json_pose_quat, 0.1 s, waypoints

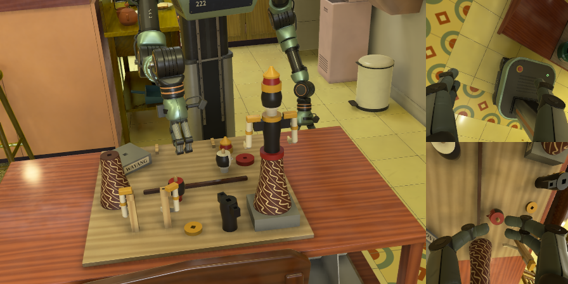R 638 -307 966, 20 -1 -98, 98 0 20, 23, tips 0 -21 129, 12 19 131, -12 19 131. L 107 339 578, 29 -13 -95, 16 -97 19, 126, tips 0 75 145, 12 -74 147, -12 -74 147. Base. Camera 1731 -550 1571, -85 26 -46, 32 95 -6
{"right": {"position": [0.638, -0.307, 0.966], "rotation": [0.073, 0.704, 0.703, 0.067], "gripper": 0.023, "thumb": [0.000, -0.021, 0.129], "index": [0.012, 0.019, 0.131], "middle": [-0.012, 0.019, 0.131]}, "left": {"position": [0.107, 0.339, 0.578], "rotation": [0.082, 0.983, 0.095, 0.138], "gripper": 0.126, "thumb": [0.000, 0.075, 0.145], "index": [0.012, -0.074, 0.147], "middle": [-0.012, -0.074, 0.147]}, "base": [0.000, 0.000, 0.000]}

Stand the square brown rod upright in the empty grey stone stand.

{"right": {"position": [0.631, -0.295, 0.946], "rotation": [0.074, 0.707, 0.700, 0.067], "index": [0.012, 0.020, 0.131], "middle": [-0.012, 0.020, 0.131]}, "left": {"position": [0.106, 0.339, 0.578]}}
